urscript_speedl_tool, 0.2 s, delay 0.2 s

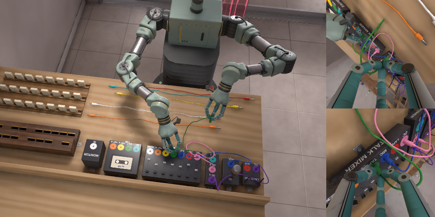R 68 1430 584, 28 73 -62, 28 -68 -67, 11, tips 0 -20 147, 8 5 145, -9 5 145. L 249 1328 709, -31 76 -57, 35 65 68, 4, tips 0 15 146, 7 -1 143, -7 -1 143. Base. Camera 1511, 1 87 50, 100 -1 0

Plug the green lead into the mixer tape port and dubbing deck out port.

speedl(in_tool([-0.001, -0.003, -0.001, 0.00, 0.00, 0.00]), a=5) # right
rq_move(255) # right
set_thumb([0.000, 0.000, 0.000]) # right
set_index([0.000, 0.000, 0.000]) # right
set_middle([-0.008, -0.007, -0.004]) # right
speedl(in_tool([0.001, 0.000, -0.002, 0.00, 0.00, 0.00]), a=5) # left
rq_move(255) # left
set_thumb([0.000, 0.000, 0.000]) # left
set_index([0.000, 0.000, 0.000]) # left
set_middle([0.000, 0.000, 0.000]) # left
set_base([0.000, 0.000, 0.00])
